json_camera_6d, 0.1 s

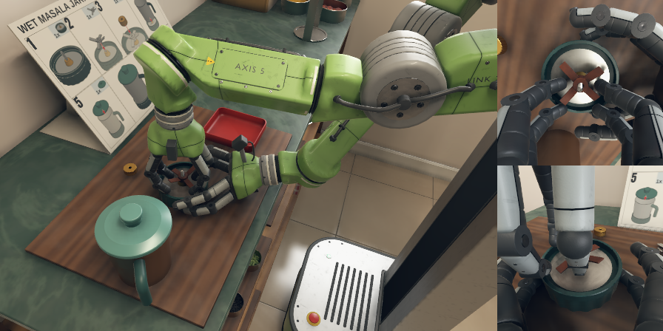R -121 32 699, -98 14 12, -1 -71 70, 126, tips 19 -73 146, 18 69 147, -18 54 146, -18 -53 146. L -128 30 672, -7 70 71, 100 7 3, 32, tips 18 24 147, 18 -24 147, -18 -24 147, -18 24 147. Base. Camera 568, 7 -70 -71
{"right": {"position": [-0.121, 0.032, 0.699], "rotation": [-0.184, -0.687, -0.703, -0.013, -0.713, 0.701], "gripper": 0.126, "thumb": [0.019, -0.073, 0.146], "index": [0.018, 0.069, 0.147], "middle": [-0.018, 0.054, 0.146], "ring": [-0.018, -0.053, 0.146]}, "left": {"position": [-0.128, 0.030, 0.672], "rotation": [0.023, -0.714, 0.699, 0.997, 0.065, 0.035], "gripper": 0.032, "thumb": [0.018, 0.024, 0.147], "index": [0.018, -0.024, 0.147], "middle": [-0.018, -0.024, 0.147], "ring": [-0.018, 0.024, 0.147]}, "base": [0.000, 0.000, 0.000]}

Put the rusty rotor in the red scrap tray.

{"right": {"position": [-0.120, 0.036, 0.706], "rotation": [-0.194, -0.684, -0.704, -0.012, -0.715, 0.699], "gripper": 0.126, "thumb": [0.019, -0.073, 0.146], "index": [0.018, 0.069, 0.147], "middle": [-0.018, 0.007, 0.138], "ring": [-0.018, -0.007, 0.138]}, "left": {"position": [-0.129, 0.032, 0.674], "rotation": [0.023, -0.714, 0.699, 0.997, 0.067, 0.036], "gripper": 0.032, "thumb": [0.019, 0.025, 0.147], "index": [0.018, -0.025, 0.146], "middle": [-0.018, -0.024, 0.147], "ring": [-0.018, 0.024, 0.147]}, "base": [0.000, 0.000, 0.000]}
